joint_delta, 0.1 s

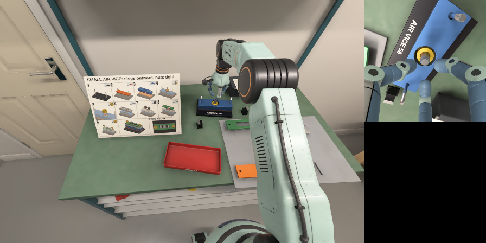R joints 3 55 53 0 68 6, 663 -36 110, -1 -1 -100, 99 -16 -1, 29, tips 0 -22 147, 20 11 146, -19 11 147. Torso joints 315. Base. Head -5 52. Camera 44 203 700, 61 -5 -79, -9 -100 0

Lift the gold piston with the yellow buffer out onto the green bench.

R500514509500476500499t500500500i500500500m500500500 B500500500
